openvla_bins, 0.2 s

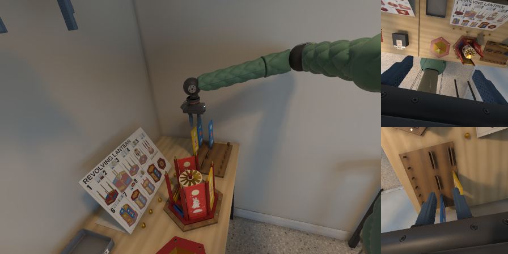R 27 -15 952, 9 88 47, -93 -9 35, 30. L -269 -184 311, 10 87 48, 39 -47 79, 110. Base. Camera 710, -9 -87 -48

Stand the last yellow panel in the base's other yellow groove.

125 128 160 128 129 129 70 128 128 128 128 128 128 255 128 128 128
